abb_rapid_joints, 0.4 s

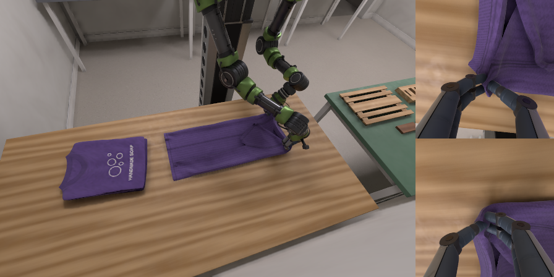R joints -32 30 59 38 -69 114, 561 151 841, 0 3 -100, 0 -100 -3, 0, tips 0 -3 143, 12 8 146, -12 9 146. L joints 0 -19 119 39 -98 97, 339 156 841, 0 3 -100, 0 -100 -3, 0, tips 0 12 144, 12 -4 145, -12 -4 147. Torso joints 669. Base. Camera 892 -460 1663, -49 22 -84, 29 95 8
T_ROB_R: MoveAbsJ [-31.5,30.0,59.2,37.5,-68.9,114.0], vmax, fine, tool0;
T_ROB_R: g_MoveTo 0.0;
T_ROB_R: Set_thumb [0.0,-3.2,143.2];
T_ROB_R: Set_index [11.5,8.0,145.8];
T_ROB_R: Set_middle [-11.5,8.7,145.8];
T_ROB_L: MoveAbsJ [-0.3,-18.9,118.9,38.7,-97.5,96.7], vmax, fine, tool0;
T_ROB_L: g_MoveTo 0.0;
T_ROB_L: Set_thumb [0.0,12.5,143.7];
T_ROB_L: Set_index [11.5,-4.5,145.0];
T_ROB_L: Set_middle [-11.5,-4.4,146.5];
Set_torso [669.2];
Set_base [0.0,0.0,0.0];

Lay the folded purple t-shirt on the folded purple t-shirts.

T_ROB_R: MoveAbsJ [-26.3,24.5,69.6,47.0,-72.5,110.4], vmax, fine, tool0;
T_ROB_R: Set_thumb [0.0,22.6,124.9];
T_ROB_R: Set_index [11.5,-15.9,132.6];
T_ROB_R: Set_middle [-11.5,-15.0,133.5];
T_ROB_L: MoveAbsJ [-13.5,-17.0,123.1,28.2,-97.7,109.7], vmax, fine, tool0;
T_ROB_L: Set_thumb [0.0,-15.4,127.7];
T_ROB_L: Set_index [11.5,16.9,132.6];
T_ROB_L: Set_middle [-11.5,20.7,131.9];
